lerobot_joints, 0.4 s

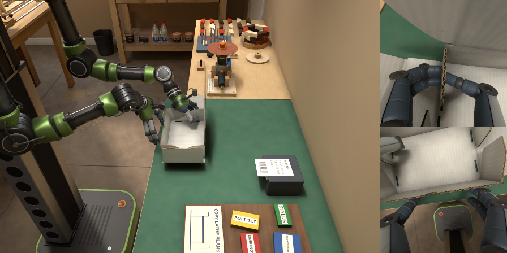R joints -29 -9 108 28 -62 110, 449 11 58, 37 1 -93, -6 -100 -4, 95, tips 0 -57 146, 12 56 147, -12 55 146. L joints -3 0 88 46 -56 65, 597 141 16, 62 3 -78, 4 -100 0, 0, tips 0 6 126, 12 -9 129, -12 -9 130. Torso joints 738. Base. Camera 641 -872 813, -6 77 -64, 100 6 -3
{"right_j1.pos": -29.2, "right_j2.pos": -8.7, "right_j3.pos": 108.3, "right_j4.pos": 27.8, "right_j5.pos": -61.7, "right_j6.pos": 110.4, "right_grip.pos": 76, "right_thumb_x.pos": 0.0, "right_thumb_y.pos": -56.8, "right_thumb_z.pos": 145.7, "right_index_x.pos": 11.5, "right_index_y.pos": 56.1, "right_index_z.pos": 146.7, "right_middle_x.pos": -11.5, "right_middle_y.pos": 55.2, "right_middle_z.pos": 146.5, "left_j1.pos": -2.5, "left_j2.pos": -0.4, "left_j3.pos": 87.7, "left_j4.pos": 46.0, "left_j5.pos": -56.0, "left_j6.pos": 64.5, "left_grip.pos": 0, "left_thumb_x.pos": 0.0, "left_thumb_y.pos": 5.8, "left_thumb_z.pos": 125.6, "left_index_x.pos": 11.5, "left_index_y.pos": -9.2, "left_index_z.pos": 129.2, "left_middle_x.pos": -11.5, "left_middle_y.pos": -8.8, "left_middle_z.pos": 129.9, "t1.pos": 737.5, "forward.pos": 0.0, "left.pos": 0.0, "turn_left.pos": 0.0}

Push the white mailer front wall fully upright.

{"right_j1.pos": -27.5, "right_j2.pos": -7.3, "right_j3.pos": 110.5, "right_j4.pos": 28.6, "right_j5.pos": -65.3, "right_j6.pos": 110.5, "right_grip.pos": 92, "right_thumb_x.pos": 0.0, "right_thumb_y.pos": -72.3, "right_thumb_z.pos": 144.9, "right_index_x.pos": 11.5, "right_index_y.pos": 69.1, "right_index_z.pos": 146.7, "right_middle_x.pos": -11.5, "right_middle_y.pos": 68.3, "right_middle_z.pos": 146.4, "left_j1.pos": -4.3, "left_j2.pos": -4.7, "left_j3.pos": 83.7, "left_j4.pos": 62.1, "left_j5.pos": -39.9, "left_j6.pos": 39.0, "left_grip.pos": 0, "left_thumb_x.pos": 0.0, "left_thumb_y.pos": -3.9, "left_thumb_z.pos": 119.9, "left_index_x.pos": 11.5, "left_index_y.pos": 3.0, "left_index_z.pos": 123.4, "left_middle_x.pos": -11.5, "left_middle_y.pos": 2.5, "left_middle_z.pos": 123.7, "t1.pos": 737.2, "forward.pos": -0.1, "left.pos": 0.0, "turn_left.pos": 0.0}
